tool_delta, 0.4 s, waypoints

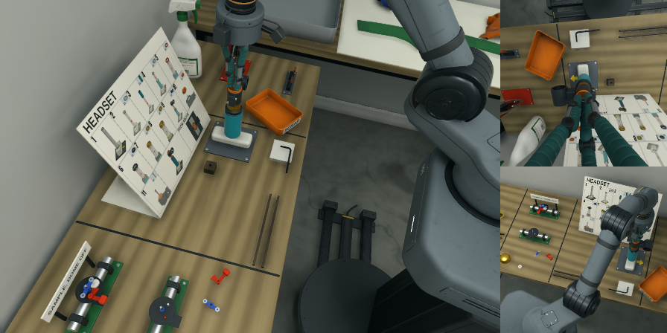R 10 562 667, 0 100 0, 41 0 -91, 8. Base. Camera 792, 7 81 59, 100 -8 0

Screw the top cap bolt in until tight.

R500500500500500602492 B500500500
